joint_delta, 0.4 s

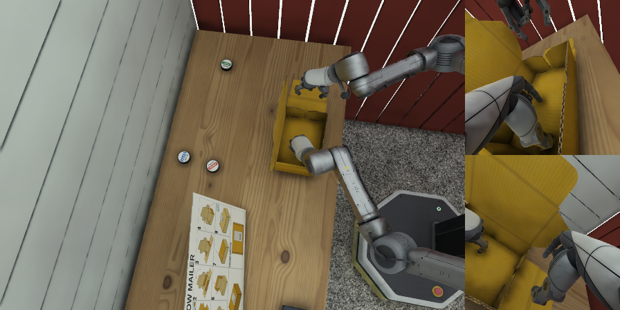R joints 22 50 -27 108 30 -71 44, 648 -367 131, 2 0 -100, 100 -6 2, 43, tips 12 10 132, 16 92 133, 7 47 80, -11 43 71. L joints 47 -2 -52 64 34 -55 3, 645 -178 17, 1 0 -100, -55 83 0, 48, tips 11 -6 133, 16 -94 134, 7 -47 80, -11 -44 71. Torso joints 781. Base. Camera 718 327 1388, 13 -31 -94, -98 -18 -7

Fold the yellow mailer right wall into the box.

R477568514481644641316491t500505499i501495499m500500499r500500499 L494497497481501518494485t501490501i501505500m500500500r500500500 T499
